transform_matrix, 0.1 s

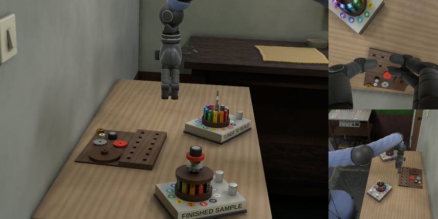R 809 -76 166, -2 3 -100, -4 100 3, 24, tips 0 -24 158, 15 23 160, -15 22 160. Base. Camera 789 1602 718, 2 -94 -33, -100 -3 4
matrix: -0.999 -0.038 -0.018 0.809 -0.038 0.999 0.030 -0.076 0.017 0.031 -0.999 0.166; gripper: 0.024; thumb: 0.000 -0.024 0.158; index: 0.015 0.023 0.160; middle: -0.015 0.022 0.160
base: 0.000 0.000 0.000

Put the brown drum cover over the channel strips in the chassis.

matrix: -1.000 -0.021 -0.001 0.858 -0.021 1.000 0.023 -0.042 0.001 0.023 -1.000 0.146; index: 0.015 0.022 0.160
